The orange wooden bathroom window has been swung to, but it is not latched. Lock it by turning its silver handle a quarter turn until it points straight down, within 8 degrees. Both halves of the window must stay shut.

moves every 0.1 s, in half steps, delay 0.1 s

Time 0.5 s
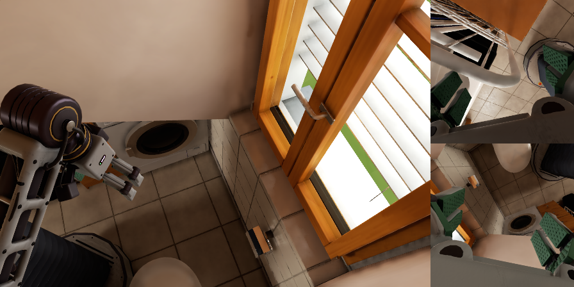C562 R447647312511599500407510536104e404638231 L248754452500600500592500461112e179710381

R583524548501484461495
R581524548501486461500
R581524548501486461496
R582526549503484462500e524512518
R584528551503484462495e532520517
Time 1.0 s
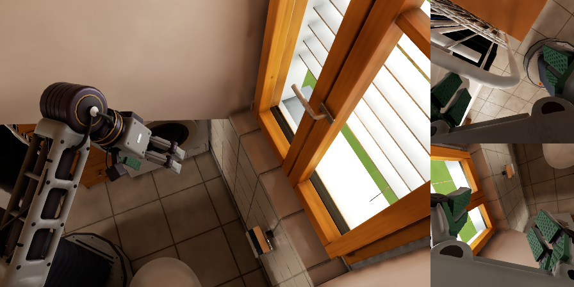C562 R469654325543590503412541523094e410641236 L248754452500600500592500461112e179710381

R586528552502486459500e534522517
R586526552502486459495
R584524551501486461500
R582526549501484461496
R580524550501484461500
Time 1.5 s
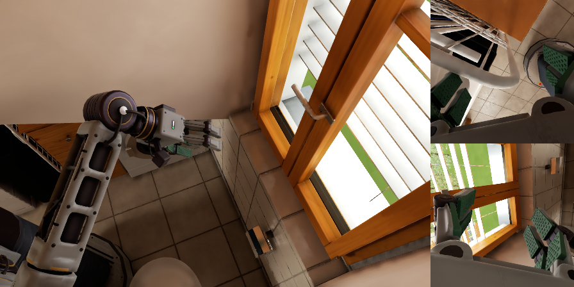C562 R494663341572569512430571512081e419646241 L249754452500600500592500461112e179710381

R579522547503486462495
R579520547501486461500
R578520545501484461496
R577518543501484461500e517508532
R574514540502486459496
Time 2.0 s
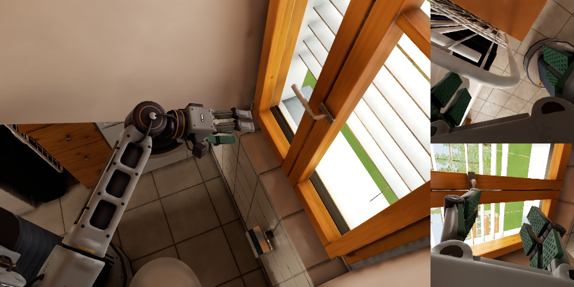C562 R513668352587544521454589505072e423649246 L249754452500600500592500461112e179710380

R571510538502486459500
R568510535501486461496
R564508531498486461500
R558504527499486464500
R547500520500488469500
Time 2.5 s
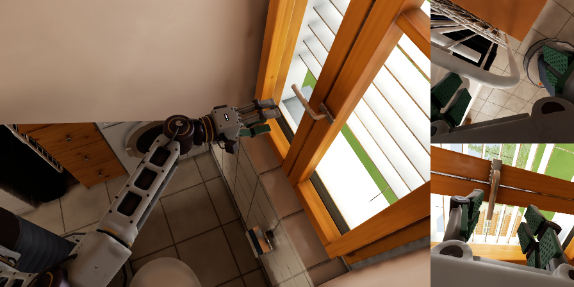C562 R533671363594510533490599500064e430655256 L249754452500600500592500461112e179710380

R531496510499492478500
R513494501501494487500
R501492498502496494497
hold
hold
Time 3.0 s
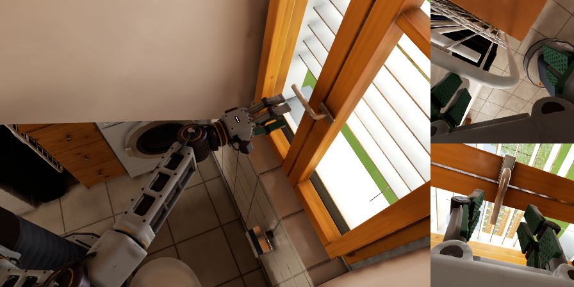C562 R538671365593500538500600500061e433659257 L249754452500600500592500461112e179710380

hold
hold
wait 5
R498496496
R496494495
hold
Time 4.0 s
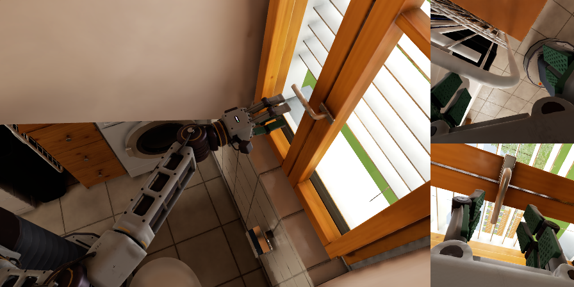C562 R538671365593500538500600500061e433659257 L249754452500600500592500461112e179710380

R496494495
hold
hold
R507494507500502500495
R522494518498502499486
R536494532
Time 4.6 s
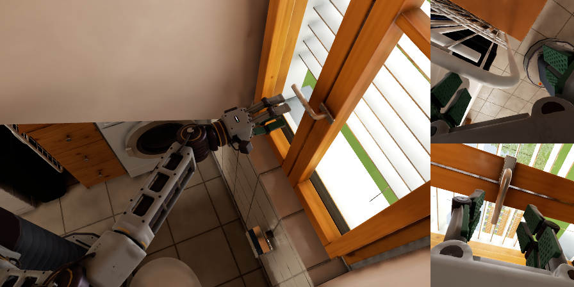C562 R538671365593500537500600500060e433659257 L249754452500600500592500461112e179710380

R548494537498500499493
R551496535
R547496527
R534496517
R520494506
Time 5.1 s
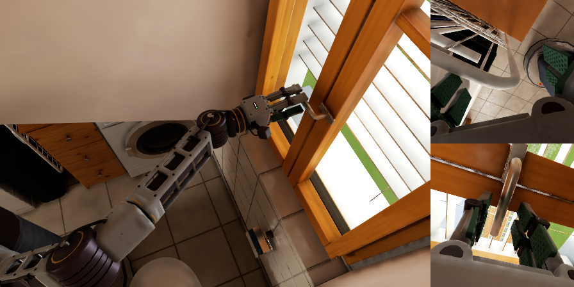C562 R551670374593500537501600498042e434660274 L249754453500600500592500461112e179710380

R507494500
hold
hold
R497498498500500500460
R498498499500500500460
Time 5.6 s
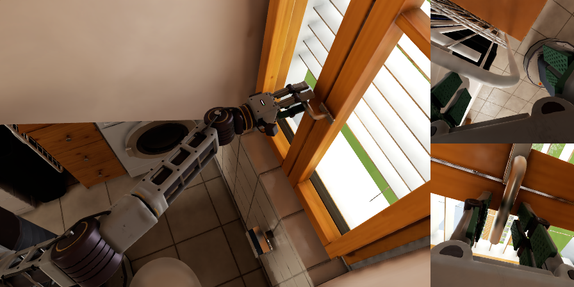C562 R554670376593500537501600498042e435661277 L249754452500600500592500461112e179710380

R498496496500500500461
hold
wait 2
R498498496
hold
hold
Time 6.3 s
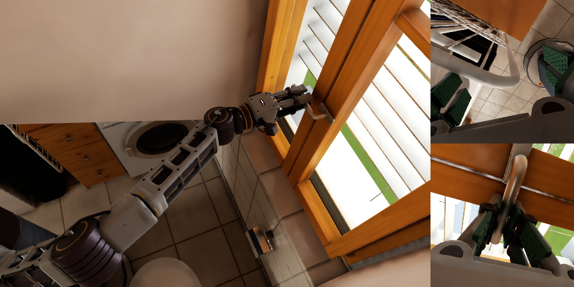C562 R554670376593500537501600498015e435661277 L249754452500600500592500461112e179710380

R500502496492500497500
R500510496483500494500
R502516494471500489500
R503520492466500486500
R505522492465500485500
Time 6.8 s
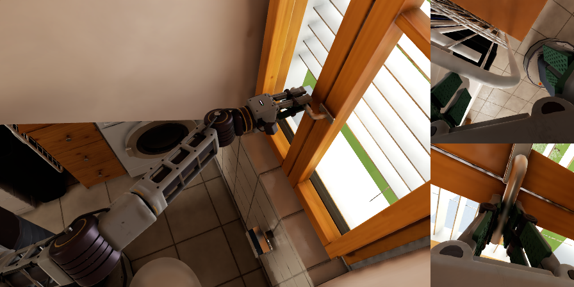C562 R554672376593500537506598484015e434660278 L248754452500600500592500461112e179710380

R506522490464500487500
R506522487464500487500e502508508
R507522485462500485500
R508520484462500485500
R508518484464500487500e501504510
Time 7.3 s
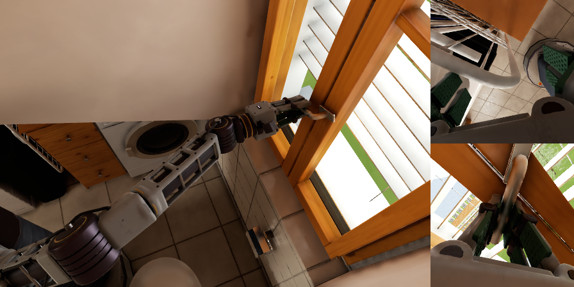C562 R555679374593500537521584450015e433659279 L248754452500600500592500461112e179710380

R507518481464500487500e506510502
R508518479464500487500
R509516478464500487500
R509514478464500487500e500502507
R510512476464500487500e504506500
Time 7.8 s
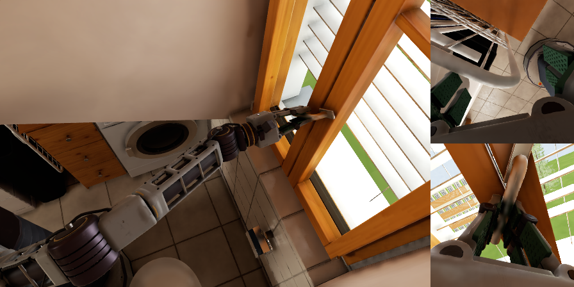C562 R556683370593500537529562427015e433659279 L248754452500600500592500461112e179710380

R510512476465500485500e502504504
R512510474465500485500e497498512
R512508474464500487500e500502507
R513506472464502487500e504506500
R513504472465502485500
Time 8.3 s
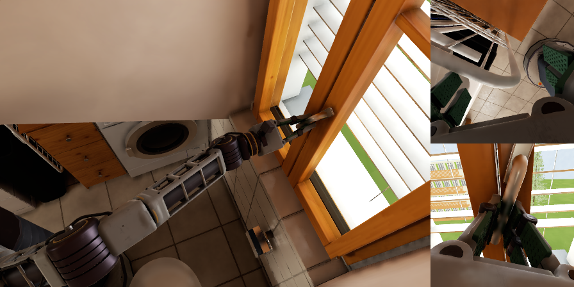C562 R558686365593500538536531412015e433659277 L248754452500600500592500461112e179710380

R514502471465502485500
R513502472466502486500e495496511
R510500476472502487500e501504506
R510498480479502492500e503506502
Re504508505
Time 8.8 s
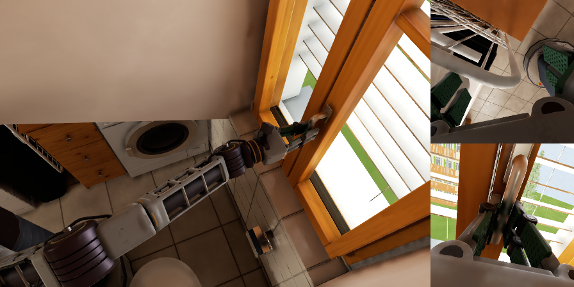C562 R560687360593500538538499407015e433658275 L248754453500600500592500461112e179710380

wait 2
L499496497
R505498492
R502498494
R498498496500500500535
hold
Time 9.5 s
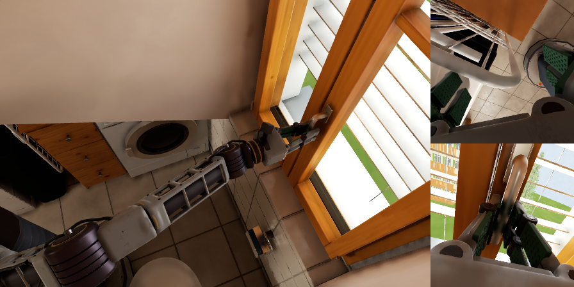C562 R560687360593500537537498407015e433658274 L248754453500600500592500461112e179710380

hold
L499498497
R494492498
R494494498
R495494497500502500507
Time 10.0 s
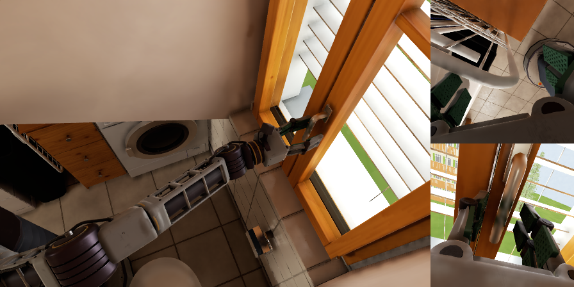C562 R560687360593500538538498407050e433658274 L249754452500600500592500461112e179710380

R487496494
R474496488500500500507 L497496498
R458494481 L497496498
R443494474500500500506
R431494471e483476452
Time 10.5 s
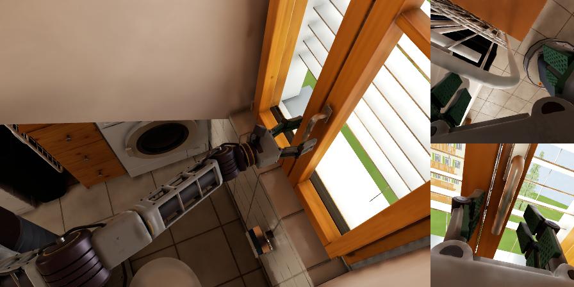C562 R554687357593501537537498407064e431655270 L249754452500600500592500461112e179710380

R425494469500500500506
R424494466e485488438
R428494469e485494441
R444496477
R462496485
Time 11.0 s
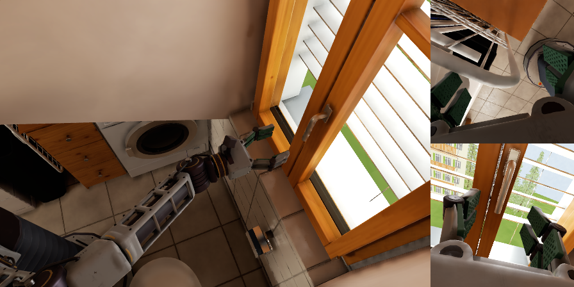C562 R535687350593501537537498407073e426650253 L249754452500600500592500461112e179710380

R481498493
R493498496501500498503
hold
R499496497500500500500
hold
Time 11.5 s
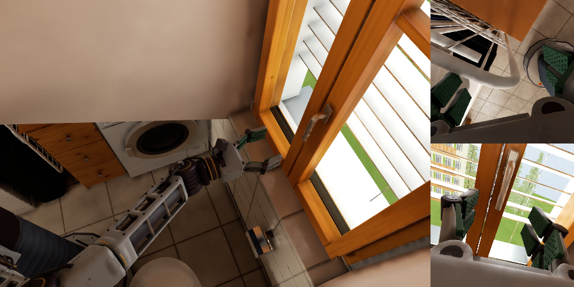C562 R532687349593500537537498407076e424649250 L249754453500600500592500461112e179710381

hold
hold
hold
hold
hold
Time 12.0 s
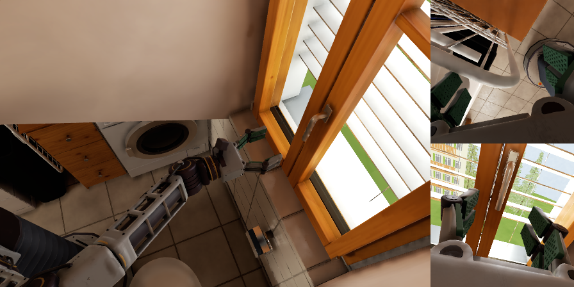C562 R532687349593500537537498407076e424649250 L249754452500600500592500461112e179710380

hold
hold
hold
hold
hold
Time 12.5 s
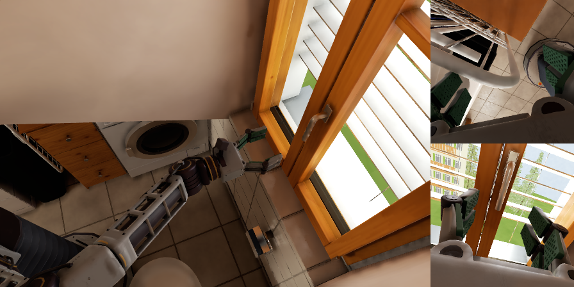C562 R532687349593500537537498407076e424649250 L249754452500600500592500461112e179710380

done
